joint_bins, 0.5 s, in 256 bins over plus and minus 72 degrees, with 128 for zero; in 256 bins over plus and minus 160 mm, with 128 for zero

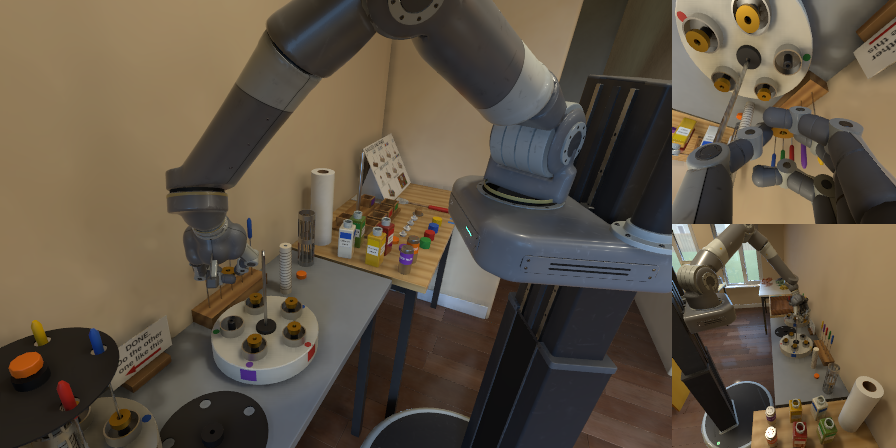R joints -40 56 -34 99 -18 42 3, 625 -12 234, 8 -53 -85, 98 18 -1, 24, tips 0 -26 178, 30 -12 158, 0 22 178, -30 -21 141. Torso joints 934. Base. Camera 369 643 677, 3 -90 -44, -100 -6 5

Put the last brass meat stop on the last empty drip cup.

132 149 134 118 134 116 138 16 128 128 128 128 128 128 128 128 128 128 128 128 128 128 128 128
